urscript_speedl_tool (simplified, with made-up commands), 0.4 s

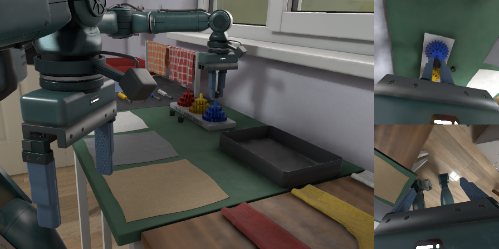R -118 197 346, 0 100 0, -23 0 -97, 110. L 95 227 981, 0 100 0, -90 0 -44, 17. Base. Camera 327, 1 32 95, 100 -3 0

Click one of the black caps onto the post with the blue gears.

right: speedl(in_tool([0.000, 0.000, 0.000, 0.00, 0.00, 0.00]), a=5)
right: rq_move(0)
left: speedl(in_tool([0.001, 0.001, 0.019, 0.00, 0.00, 0.00]), a=5)
left: rq_move(255)
set_base([0.000, 0.000, 0.000])
